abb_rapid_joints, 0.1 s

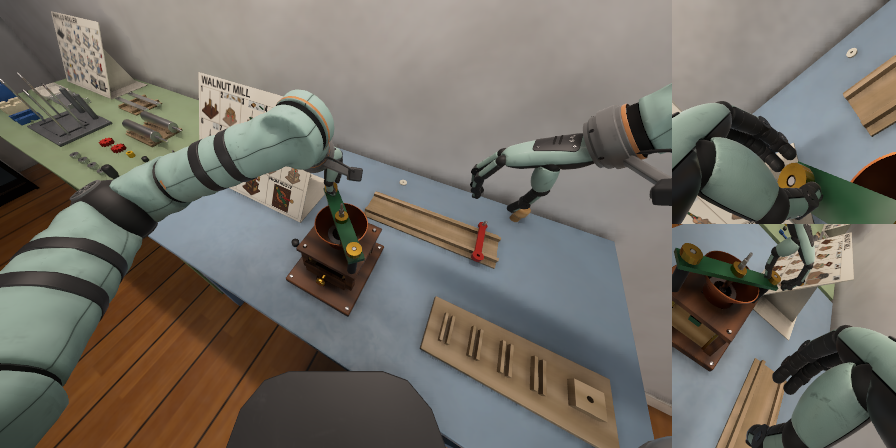R joints 43 89 -5 127 130 -86 28, 404 -248 262, 1 -1 -100, 64 77 0, 38, tips 12 14 104, 18 64 105, 4 64 105. L joints 81 35 -50 109 87 -115 101, 514 7 184, 0 0 -100, -96 27 0, 28, tips 20 -23 103, 18 -63 105, 3 -64 105. Torso joints 202. Base. Head 0 43. Camera 164 -1 515, 60 0 -80, 0 -100 0
T_ROB_R: MoveAbsJ [43.3,89.0,-5.2,127.4,130.3,-86.4,28.0], vmax, fine, tool0;
T_ROB_R: g_MoveTo 37.8;
T_ROB_R: Set_thumb [12.4,14.0,104.1];
T_ROB_R: Set_index [17.8,64.3,105.1];
T_ROB_R: Set_middle [3.6,64.5,105.0];
T_ROB_L: MoveAbsJ [80.6,35.4,-50.3,108.8,86.9,-115.3,100.7], vmax, fine, tool0;
T_ROB_L: g_MoveTo 28.1;
T_ROB_L: Set_thumb [19.9,-22.7,102.9];
T_ROB_L: Set_index [18.2,-63.1,105.1];
T_ROB_L: Set_middle [2.9,-63.8,105.5];
Set_torso [202.2];
Set_base [0.0,0.0,0.0];
Set_head [0.0,42.9];

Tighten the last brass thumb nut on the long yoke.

T_ROB_R: g_MoveTo 38.1;
T_ROB_R: Set_thumb [12.3,14.0,104.0];
T_ROB_R: Set_index [17.8,64.2,104.5];
T_ROB_R: Set_middle [3.6,64.6,105.1];
T_ROB_L: MoveAbsJ [80.8,35.6,-50.5,109.2,87.3,-115.7,101.4], vmax, fine, tool0;
T_ROB_L: g_MoveTo 17.2;
T_ROB_L: Set_thumb [22.9,-32.7,100.9];
T_ROB_L: Set_index [18.2,-62.8,105.0];
T_ROB_L: Set_middle [3.0,-63.8,105.4];
